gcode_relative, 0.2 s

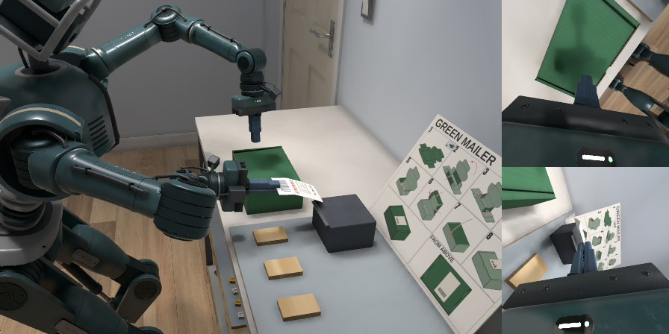R 508 -153 918, 99 0 -13, 13 0 99, 0. L 517 87 930, 2 -16 -99, -96 -28 3, 0. Base. Camera 267 -1030 1479, 18 85 -49, 98 -21 0

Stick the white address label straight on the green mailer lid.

T1 G91 G1 X-5.5 Y45.3 Z0.0 A0.0 B0.0 C0.0 S1.3
T2 G91 G1 X12.1 Y-4.3 Z-3.0 A-3.2 B-2.2 C6.2 S0.0
